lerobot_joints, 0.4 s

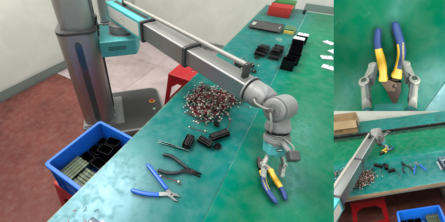R joints 69 284 249 -14 -69 -145, 398 -1027 784, -8 -42 -91, -98 19 0, 39. Torso joints 461. Camera 21 -1327 1343, 16 74 -65, 98 -22 -1
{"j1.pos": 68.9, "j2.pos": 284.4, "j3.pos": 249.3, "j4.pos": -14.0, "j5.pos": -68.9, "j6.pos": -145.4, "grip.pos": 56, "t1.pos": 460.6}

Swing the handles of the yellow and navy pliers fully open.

{"j1.pos": 70.1, "j2.pos": 294.3, "j3.pos": 259.6, "j4.pos": -12.1, "j5.pos": -67.4, "j6.pos": -151.6, "grip.pos": 0, "t1.pos": 460.6}
